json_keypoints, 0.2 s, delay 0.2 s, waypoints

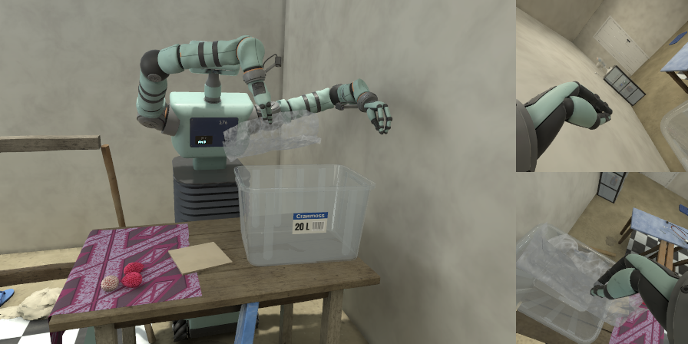R 553 109 1009, -37 36 -86, 88 -15 -44, 0, tips 13 32 106, 14 43 105, 5 38 53. L 642 428 986, 50 0 -86, -86 -3 -50, 0, tips 11 -37 103, 19 -42 105, 3 -42 105. Camera 1529 -192 1109, -93 26 -24, 26 97 2
{"right": {"points": [597.4, 66.1, 1112.3, 544.2, 110.6, 1013.9, 561.8, 107.5, 1005.0], "thumb": [12.6, 31.6, 105.8], "index": [14.0, 43.1, 105.4], "middle": [5.4, 37.8, 52.9]}, "left": {"points": [582.0, 427.1, 1089.3, 633.7, 427.3, 980.6, 651.0, 427.8, 990.7], "thumb": [11.4, -36.8, 102.9], "index": [19.0, -42.2, 105.2], "middle": [3.0, -42.0, 105.1]}}

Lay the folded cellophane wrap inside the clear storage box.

{"right": {"points": [595.7, 140.9, 1103.1, 544.4, 188.4, 1005.0, 562.1, 185.3, 996.3], "thumb": [13.4, 44.7, 101.6], "index": [15.7, 31.9, 101.9], "middle": [5.4, 36.9, 53.2]}, "left": {"points": [583.0, 428.0, 1089.4, 634.4, 427.0, 980.6, 651.8, 427.4, 990.6], "thumb": [11.4, -38.5, 102.0], "index": [18.8, -40.6, 104.5], "middle": [3.4, -41.1, 104.5]}}
